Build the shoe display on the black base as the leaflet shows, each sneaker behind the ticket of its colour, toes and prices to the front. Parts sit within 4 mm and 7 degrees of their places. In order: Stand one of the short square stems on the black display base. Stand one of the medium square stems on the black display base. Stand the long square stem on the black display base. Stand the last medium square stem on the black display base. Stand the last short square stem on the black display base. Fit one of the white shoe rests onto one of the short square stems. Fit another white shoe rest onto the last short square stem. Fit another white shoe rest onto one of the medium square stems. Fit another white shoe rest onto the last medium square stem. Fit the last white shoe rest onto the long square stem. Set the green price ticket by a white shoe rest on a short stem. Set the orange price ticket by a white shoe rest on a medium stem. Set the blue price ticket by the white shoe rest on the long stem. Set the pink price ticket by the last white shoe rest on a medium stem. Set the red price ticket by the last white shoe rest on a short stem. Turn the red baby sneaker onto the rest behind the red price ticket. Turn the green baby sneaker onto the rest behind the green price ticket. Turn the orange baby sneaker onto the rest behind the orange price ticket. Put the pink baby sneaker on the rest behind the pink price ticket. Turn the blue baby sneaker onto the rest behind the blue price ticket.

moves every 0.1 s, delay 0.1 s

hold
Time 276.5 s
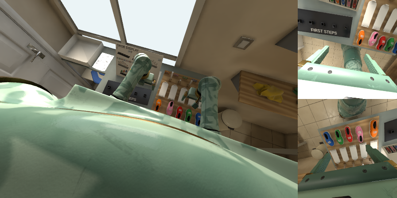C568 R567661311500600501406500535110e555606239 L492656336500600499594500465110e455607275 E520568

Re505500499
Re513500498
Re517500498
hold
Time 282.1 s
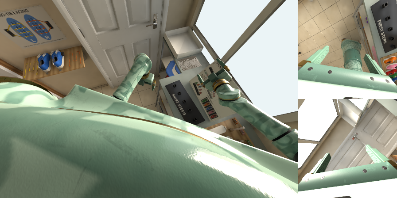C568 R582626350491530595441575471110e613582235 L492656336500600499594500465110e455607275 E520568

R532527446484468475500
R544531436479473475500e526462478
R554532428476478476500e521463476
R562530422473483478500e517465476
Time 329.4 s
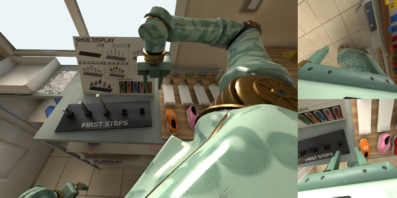C549 R507578334499600502600501503044e578534343 L419661244501600500565500576110e464615189 E450549

R551503523500501499500
R549503528e538506464
R548503531500501499500
R548503531
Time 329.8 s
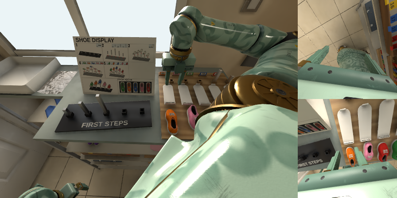C549 R526579342499600501600501502044e599537327 L419661244501600500565500576110e464615189 E450549

R548502531501501499500
R549502530
R550503530501502499500e513498478
R550503529e509499483
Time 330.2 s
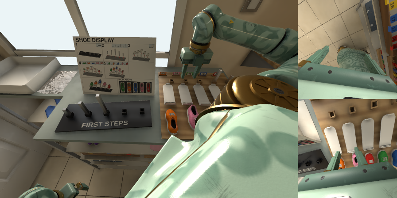C549 R549581356499600501600501501044e608536314 L419661244501600500565500576110e464615189 E450549

R549503529e507497487
R550502528501501500500e505496490
R551503527e503496494
R551503527501501499500e500496500
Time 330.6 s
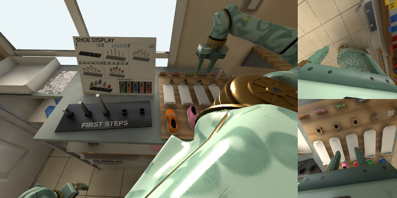C549 R570582368499600501600501499044e611535308 L419661244501600500565500576110e464615189 E450549

R551503527e498495504
R551503526501501499500e497495505
R547503523e496498508
R540504519501501499500
